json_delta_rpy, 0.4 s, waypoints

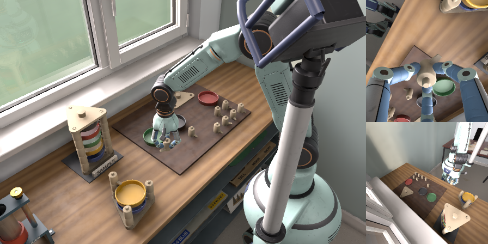R 397 180 201, 0 -1 -100, 99 15 0, 23, tips 0 -20 145, 16 10 146, -17 10 145. Base. Camera -195 761 1041, 50 -56 -66, -74 -67 2

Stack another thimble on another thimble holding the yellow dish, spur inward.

{"arm": {"position": {"x": -25.6, "y": 114.5, "z": 0.6}, "rotation": {"roll": 1.1, "pitch": 0.1, "yaw": -16.9}, "grip": 0.07, "thumb": {"thumb_x": 0.0, "thumb_y": 20.3, "thumb_z": -11.4}, "index": {"index_x": -27.4, "index_y": -15.9, "index_z": -18.4}, "middle": {"middle_x": 26.5, "middle_y": -15.8, "middle_z": -17.5}}, "base": {"forward": -0.1, "left": 0.1, "turn_left": 0.0}}
